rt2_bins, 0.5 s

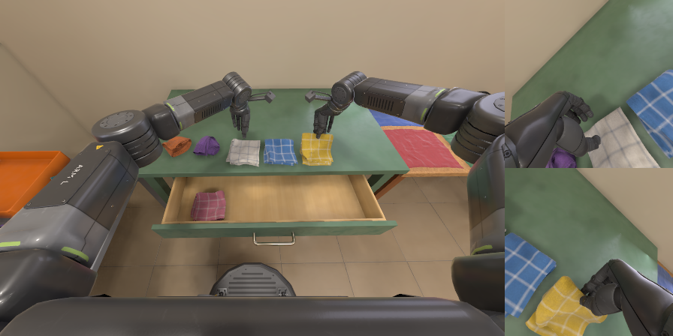R 608 -262 939, -26 -1 -97, 97 1 -26, 0, tips 15 35 125, 22 49 125, 3 49 127, -12 47 122, -27 49 109. L 626 29 935, -21 1 -98, -98 3 21, 35, tips 15 -22 125, 21 -71 126, 4 -72 125, -12 -73 121, -28 -74 109. Base. Head 0 52. Camera 77 -2 1417, 60 0 -80, 0 -100 0

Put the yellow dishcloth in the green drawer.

0 110 124 165 130 126 133 255 128 128 128 128 128 128 128 128 128 128 128 128 128 128 128 128 127 122 127 130 133 164 128 128 128 128 128 128 128 128 128 128 128 128 128 128 128 128 128 128 128 128
